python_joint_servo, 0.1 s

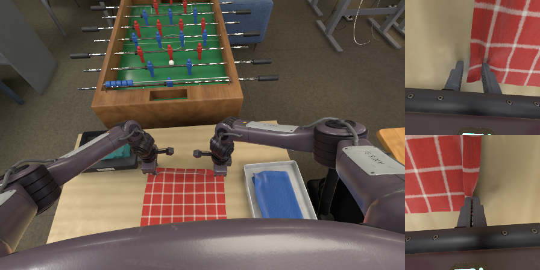R joints 54 21 -97 69 -60 -23 47, 424 -94 27, -3 0 -100, 100 -6 -3, 2. L joints 42 27 -71 60 -62 -32 15, 460 178 13, -3 0 -100, -100 6 3, 30. Torso joints 879. Base. Camera 123 -5 815, 52 -4 -85, -7 -100 0
right.servo_j([0.944, 0.363, -1.686, 1.204, -1.043, -0.394, 0.823])
right.gripper.move(0.002)
left.servo_j([0.725, 0.469, -1.241, 1.053, -1.080, -0.551, 0.256])
left.gripper.move(0.030)
torso.move(0.879)
base.move(0.000, 0.000, 0.000)

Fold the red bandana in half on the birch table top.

right.servo_j([0.945, 0.363, -1.685, 1.203, -1.045, -0.393, 0.824])
right.gripper.move(0.000)
left.servo_j([0.716, 0.474, -1.243, 1.063, -1.078, -0.553, 0.261])
left.gripper.move(0.019)
